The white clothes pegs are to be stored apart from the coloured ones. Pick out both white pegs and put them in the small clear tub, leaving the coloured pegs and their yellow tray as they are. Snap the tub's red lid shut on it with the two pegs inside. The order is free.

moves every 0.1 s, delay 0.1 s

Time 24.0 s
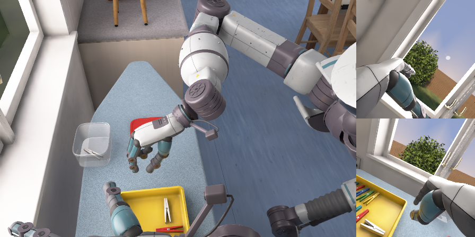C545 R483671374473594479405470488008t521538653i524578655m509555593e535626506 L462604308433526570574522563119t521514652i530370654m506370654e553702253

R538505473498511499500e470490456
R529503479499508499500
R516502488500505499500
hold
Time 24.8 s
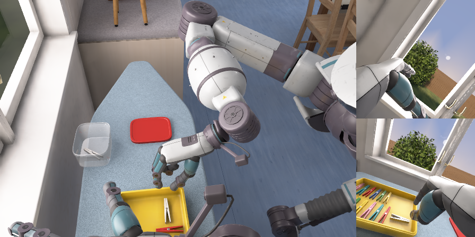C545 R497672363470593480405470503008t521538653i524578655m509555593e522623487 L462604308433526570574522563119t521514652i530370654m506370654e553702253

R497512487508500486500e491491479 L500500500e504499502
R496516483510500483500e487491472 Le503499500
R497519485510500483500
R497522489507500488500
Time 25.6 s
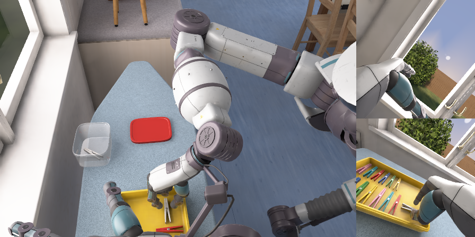C545 R497687357497600495400497501008t521538653i524578655m509555593e515624474 L462604308433526570574522563119t521514652i530370654m506370654e553702253

R500509500e500502500
Re499506501
R500505500
Rt500497501
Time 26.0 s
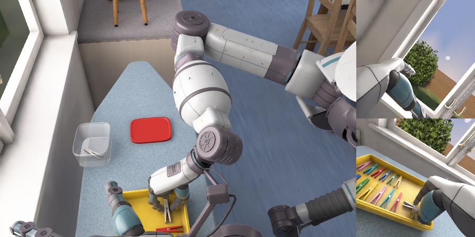C545 R497690357497600495400497501006t521540653i524578655m509555593e514625474 L462604308433525570574522563119t521514652i530370654m506370654e554702253

Rt500496501
hold
Rt500502500i500497500
Rt500504500i500495500
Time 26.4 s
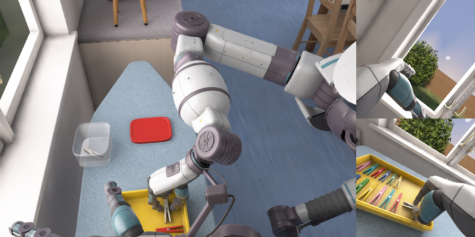C545 R497690357497600495400497501007t521540653i524578655m509555593e514626474 L462604308433526570574522563119t521514652i530370654m506370654e553702253

hold
Rt501504500i501495500
Rt501504500i501495500
Rt501505500i501495500
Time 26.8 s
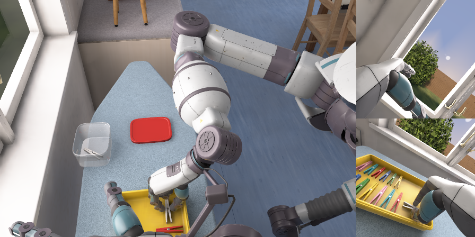C545 R497689357497600495400498501002t521541653i524572655m509555593e514626474 L462604308433526570574522563119t521514652i530370654m506370654e553702253

Rt500501500i500499500
Rt501503499i500498499m500500498
R499504500m500500496
R499500500t501506499i501496499
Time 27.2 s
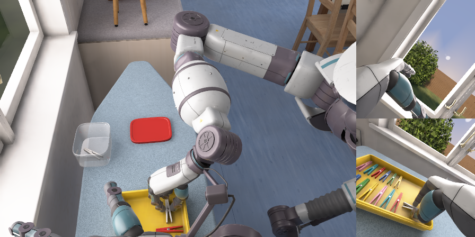C545 R497689357497600495400498501001t521541654i524571655m509555592e514625474 L462604308433526570574522563119t521514652i530370654m506370654e553702253

R499495500m500500497
R499488500
R500481500500498501500
R501476500501496502500e504485503
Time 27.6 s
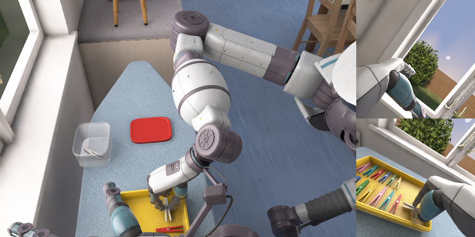C545 R497687357497600495400497501000t521543654i525571655m509555588e514625474 L461604308433526570574522563119t521514652i530370654m506370654e553702253

R501475500502492503500e506483505
R501475499504487505500i500495499m500500499e507481507
R502478499505483507500e508486510
R500474499505481508500e509486512 L499498500
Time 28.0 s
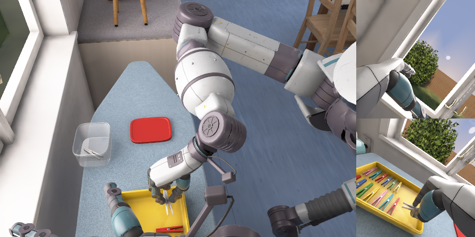C545 R497677357492600498401492487000t521543654i524571656m509555588e517619476 L462604308433526570574522563119t521514652i530370654m506370654e554702253

R500478501505481507500t500504499e510490518
R496477504504481507500i500498499
R492483510504481507500t500499501i500500501m500500506
R484484517504481508500t500503501i500498501
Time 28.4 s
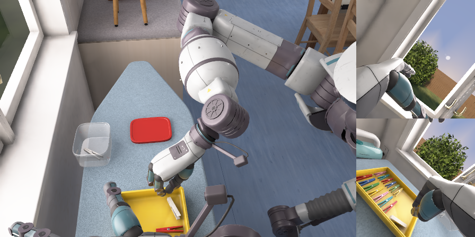C545 R496668357482598502409484461000t522547653i525566654m509555587e521614482 L462604308433526570574522563119t521514652i530370654m506370654e554702253

R475490527504482508500e524507541
R466496536504483507500t500502499m500500501e528513546
R461501541504485506500t500503499i501498499m500500499e530517548
R471503530502490504500t500504499e521514531
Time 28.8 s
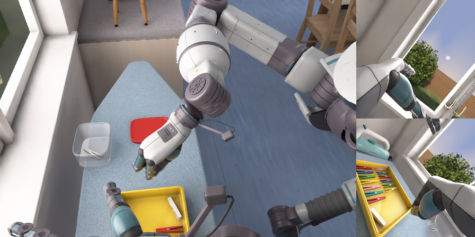C545 R485664369472596503424479439000t522547654i525565655m509555593e530616497 L462604308433526570574522563119t521514652i530370654m506370654e554702253

R487502514t500505499i500499500m500500498
R499500501500499500500t500504499m500500499
R501500498i499501500m500499500 L501501498
Rt500505499i500499500
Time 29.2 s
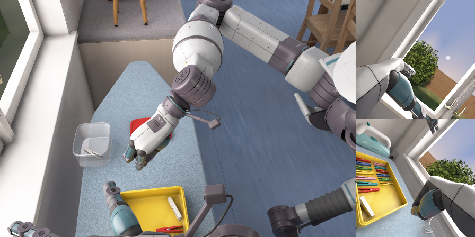C545 R480665374469595502429478434000t521548654i525564655m509555591e536620505 L461604308433526570575522563119t521514652i530370654m506370654e554702253

Rt500504499 L500500500
Ri501500500
R500500500t500504499i501498499
Ri500497499m500500498
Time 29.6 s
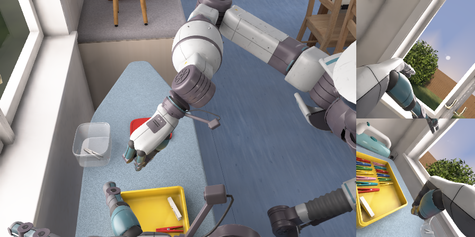C545 R480665374469595502428478434000t521549654i525566655m509554592e535620505 L462604308433526570574522563119t521514652i530370654m506370654e554702253

R501501499500501499500t500503499i500497499
R505504492499503496500t500489501i499511502m500500499
R510508484498506492500t501474502i498529502m500500502
R514513478496508489500t500459500i497539500m500500503
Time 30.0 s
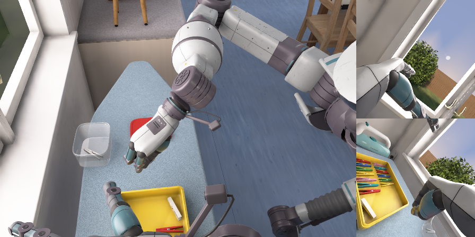C545 R481666372473596502426480436000t521545654i525571656m509554590e534619504 L462604308433526570574522563119t521514652i530370654m506370654e554702253

R515516477496510487500t500463499i497536497
R515518478496510487500e483500475
R514519479497509489500e484501477
R512520481497507491500i500503500e487503481
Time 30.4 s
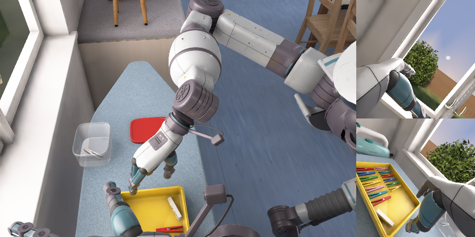C545 R487672363489599499416490447058t521505654i521612655m509554593e527620495 L461604308433526570574522563119t521514652i530370654m506370654e554702253

R510519485498505493500
R508517489498503495500
R506512493499502497500
R503506496499501498500
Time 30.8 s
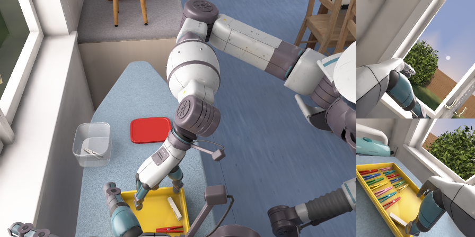C545 R491680357498600496412496453061t521503654i521613655m509554593e523622489 L461604308433526570574522563119t521514652i530370654m506370654e554702253

hold
hold
hold
R498506501
R497512502
